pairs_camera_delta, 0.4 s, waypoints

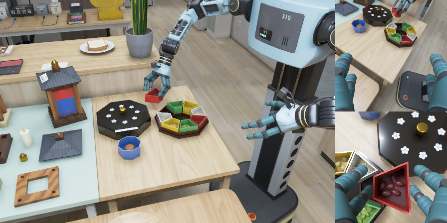R -60 -93 1321, -33 94 9, -81 -33 47, 69, tips 19 -43 131, 19 42 131, -19 36 132, -19 -35 132. L 284 24 866, -54 8 84, 69 -53 49, 112, tips 19 66 131, 19 -66 131, -19 -66 131, -19 66 131. Base. Camera 1611, 0 -82 -57

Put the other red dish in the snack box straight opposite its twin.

R: position x=+50 y=+34 z=-4 rotation rx=+0.1 ry=-4.0 rz=-2.9 grip=+1 thumb thumb_x=+0 thumb_y=+0 thumb_z=+0 index index_x=+0 index_y=+0 index_z=+0 middle middle_x=+0 middle_y=-16 middle_z=-2 ring ring_x=+0 ring_y=+14 ring_z=-2 | L: position x=+0 y=+0 z=+0 | base forward=+0 left=+0 turn_left=+0.0
